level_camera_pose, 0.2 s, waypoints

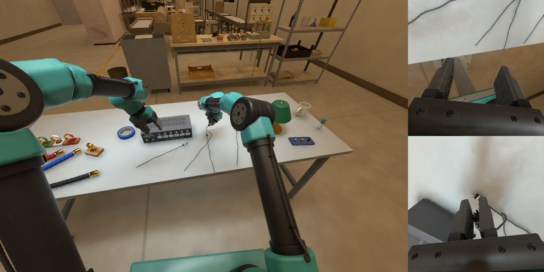R 55 622 788, -10 97 20, 76 20 -62, 13. L -237 464 541, 38 92 7, 92 -38 4, 63. Camera 1506, 0 69 72, 100 0 0
R514655447490597520576520438013 L441616385538592507592462504063

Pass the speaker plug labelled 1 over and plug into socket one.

R508648438483596520582525449000 L450618389553584511585447501030
